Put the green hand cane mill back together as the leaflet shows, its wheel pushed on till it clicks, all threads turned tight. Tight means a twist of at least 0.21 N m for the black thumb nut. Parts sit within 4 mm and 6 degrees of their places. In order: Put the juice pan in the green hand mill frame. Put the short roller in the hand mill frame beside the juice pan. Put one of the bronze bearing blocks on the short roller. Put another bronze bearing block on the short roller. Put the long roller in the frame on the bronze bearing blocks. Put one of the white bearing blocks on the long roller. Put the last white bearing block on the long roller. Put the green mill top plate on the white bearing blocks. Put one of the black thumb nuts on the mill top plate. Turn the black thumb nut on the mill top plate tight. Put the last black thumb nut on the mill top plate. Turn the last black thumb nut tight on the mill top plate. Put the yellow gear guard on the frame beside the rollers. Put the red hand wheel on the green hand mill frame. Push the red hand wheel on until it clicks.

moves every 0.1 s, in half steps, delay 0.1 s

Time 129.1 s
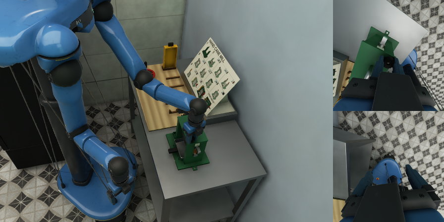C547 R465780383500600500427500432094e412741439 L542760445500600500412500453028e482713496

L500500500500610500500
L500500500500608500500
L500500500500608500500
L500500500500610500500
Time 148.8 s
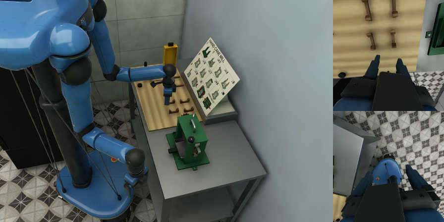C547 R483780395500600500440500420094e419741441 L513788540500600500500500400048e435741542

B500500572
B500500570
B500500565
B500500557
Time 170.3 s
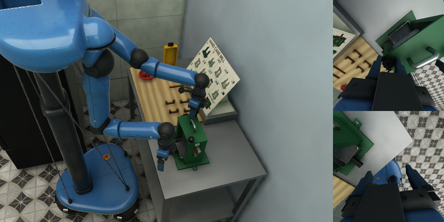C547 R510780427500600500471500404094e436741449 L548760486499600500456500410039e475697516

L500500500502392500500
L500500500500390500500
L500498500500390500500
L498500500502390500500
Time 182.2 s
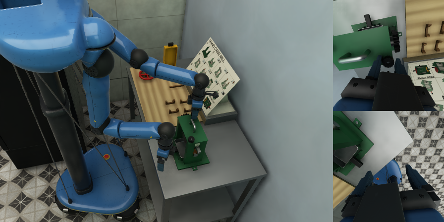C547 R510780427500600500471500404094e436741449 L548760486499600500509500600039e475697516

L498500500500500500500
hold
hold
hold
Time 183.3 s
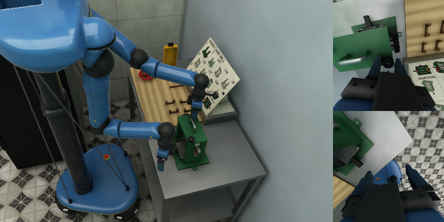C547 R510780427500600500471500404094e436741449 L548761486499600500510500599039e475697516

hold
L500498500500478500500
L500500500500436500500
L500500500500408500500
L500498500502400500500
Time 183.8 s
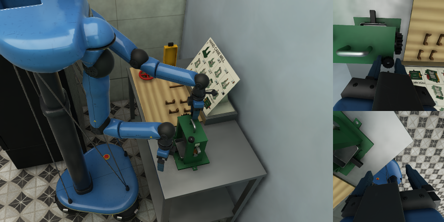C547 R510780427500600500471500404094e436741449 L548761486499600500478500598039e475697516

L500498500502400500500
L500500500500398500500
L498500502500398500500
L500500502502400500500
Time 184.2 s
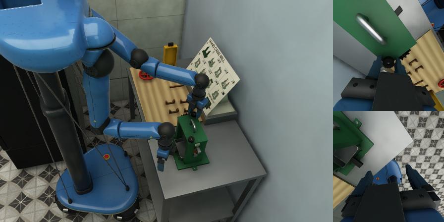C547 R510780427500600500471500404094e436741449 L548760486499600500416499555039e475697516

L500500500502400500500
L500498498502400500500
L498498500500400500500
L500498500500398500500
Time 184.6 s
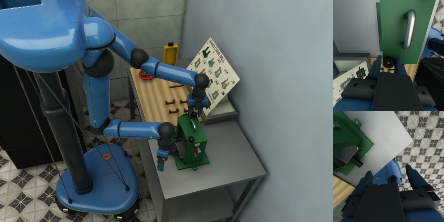C547 R510780427500600500471500404094e436741449 L548760486499600500402499481039e475696516

L500500500502398500500
L500498500502400500500
L498500500500400500500
L500500500500398500500
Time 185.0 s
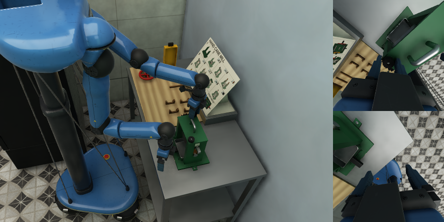C547 R510780427500600500471500404094e436741449 L548760486499600500443500418039e475696516

L500500500502398500500
L500498500502400500500
L498500500500400500500
L500500500500400500500
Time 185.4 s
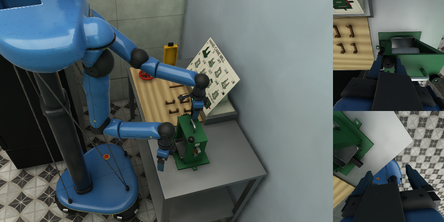C547 R510780427500600500471500404094e436741449 L548760485499600500517501401039e475696516

L500500502502398500500
L500498500502398500500
L498500500500400500500
L500500500500400498500
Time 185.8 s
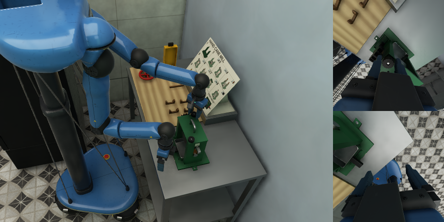C547 R510780427500600500471500404094e436741449 L548760486499600500581501441039e475696516

L500500500502416500461
L500498500500446500500
L500498500500472500500
hold
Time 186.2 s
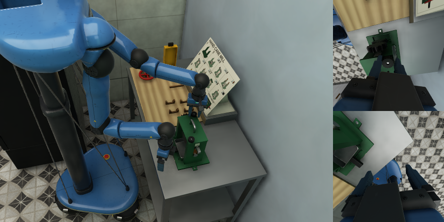C547 R510780427500600500471500404094e436741449 L548760486499600500600501491029e475696516

hold
hold
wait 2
L500498500500546500500
L500498500498592500500
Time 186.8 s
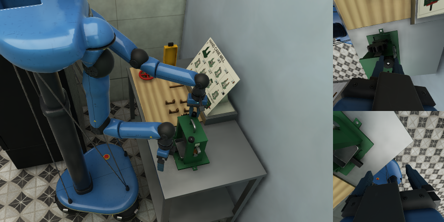C547 R510780427500600500471500404094e436741449 L548760486499600500600501493027e475696516

L500498500498606500500
L500498500498606500500
L500498500498608500500
L500498500498608500500
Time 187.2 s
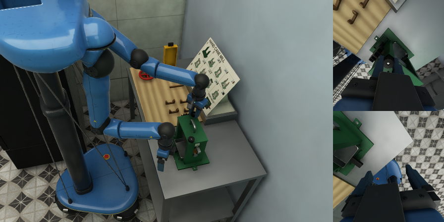C547 R510780427500600500471500404094e436741449 L548760486499600501568501427027e475697516

L500498500496606502500
L500498500496606502500
L500498500498608502500
L500498500498608502500
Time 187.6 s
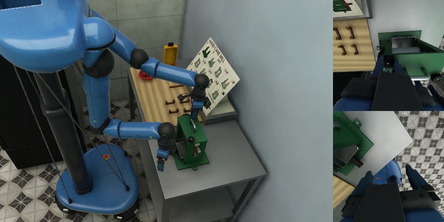C547 R510780427500600500471500404094e436741449 L548760486499600501493501400027e475697516

L500498500496608502500
L500498502496608502500
L500498502498606502500
L500498502498606502500
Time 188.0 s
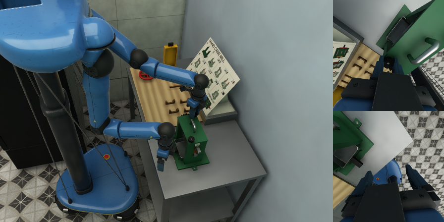C547 R510780427500600500471500404094e436741449 L548760485500600501422500437027e474697516

L500498502498608502500
L500498502498608502500
L500498502498606502500
L500498502500606502500
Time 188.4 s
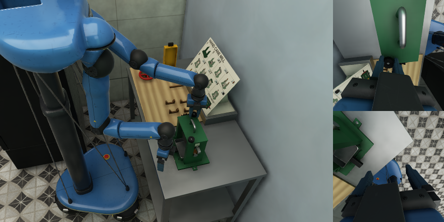C547 R510780427500600500471500404094e436741449 L548761485500600500401500514027e474698516

L502498502500608502500
L502498502500600502500
L502498502500562502500
L502498502500522502500
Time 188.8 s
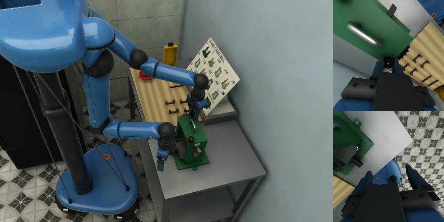C547 R510780427500600500471500404094e436741449 L548761485500600500441500580027e474697516

hold
hold
L500500500500500500500
hold
hold
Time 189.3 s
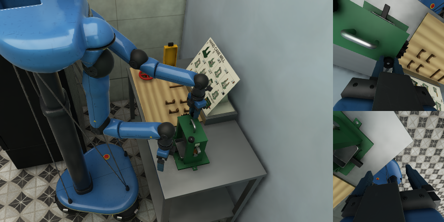C547 R510780427500600500471500404094e436741449 L548761485500600500448500586027e474697516

hold
hold
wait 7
L500500500500500500515
hold
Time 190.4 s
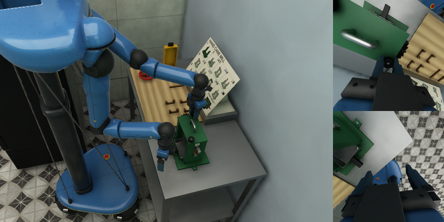C547 R510780427500600500471500404094e436741449 L548761485500600500448500585027e474698516

hold
hold
hold
hold
hold
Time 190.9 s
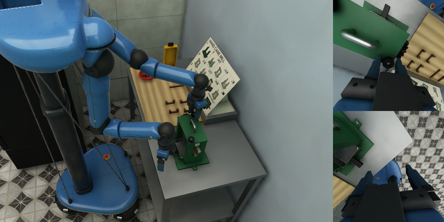C547 R510780427500600500471500404094e436741449 L548761485500600500448500585042e474697516

hold
L500468502500502502500
L501440508500500502494
L497440534500484500500
L488458567500466500500
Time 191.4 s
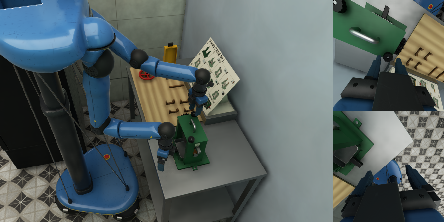C547 R510780427500600500471500404094e436741449 L548752487499600500447500585042e474697516

L481480597500452500500
L480496617502442502500
L479504623500438500500
L479506623499436494500
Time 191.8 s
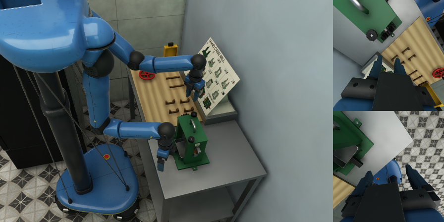C547 R510780427500600500471500404094e436741449 L544748509500600500419500559036e470708526

L479506621499436490500
L481504621497438490500
L481504621497438490500
L481504621499438492500
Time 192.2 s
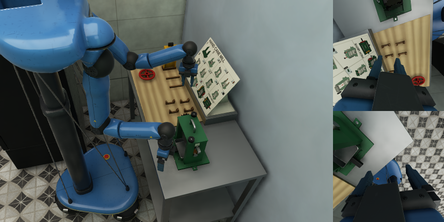C547 R510780427500600500471500404094e436741449 L540749535508600499401508514036e462718540

L481504621498438496500
L481504621496438498500
L479504621496440500500
L479504621498440500500
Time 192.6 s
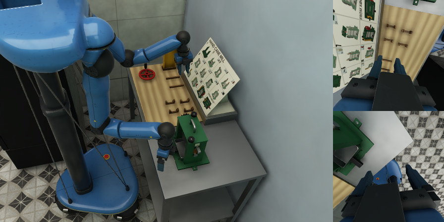C547 R510780427500600500471500404094e436741449 L536750562512599501406511467036e457723551

L477504620498438502500
L477502620496438504500
L477502620495438508500
L477502618495440510500
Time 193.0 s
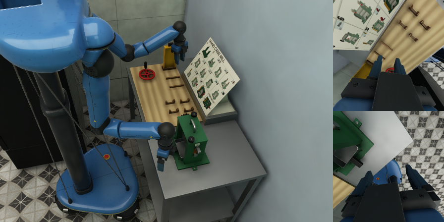C547 R510780427500600500471500404094e436741449 L531751589509600502432508427036e455722562

L475504618495440512500
L475504618495438512500
L477502618497438506500
L479500619500440502500
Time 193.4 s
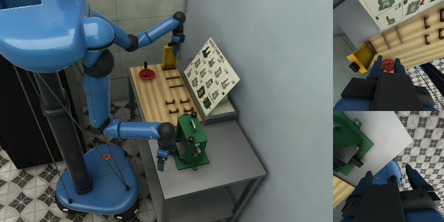C547 R510780427500600500471500404094e436741449 L526752615500600500472500404036e459715576

L480502617500440500500
L480502609502444500500
L484500587502456500500
L491498559502468498500
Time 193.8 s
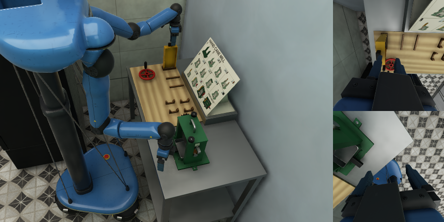C547 R510780427500600500471500404094e436741449 L521753640499600499516500401036e460705590

L495500530502484498500
hold
hold
hold
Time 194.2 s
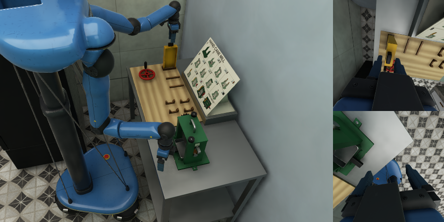C547 R510780427500600500471500404094e436741449 L521753646500600500527500404036e460700595

hold
hold
L496518498
L492536495
L492542497
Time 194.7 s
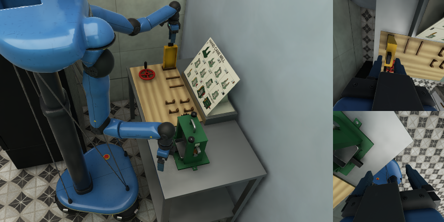C547 R510780427500600500471500404094e436741449 L520754646500600500526500403036e460701594

L498536500
L500524500
hold
hold
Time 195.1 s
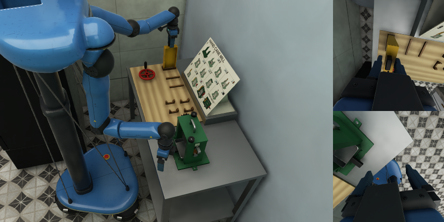C547 R510780427500600500471500404094e436741449 L520762645500600500526500403036e459703594

L498498500500500500464
hold
hold
hold
hold
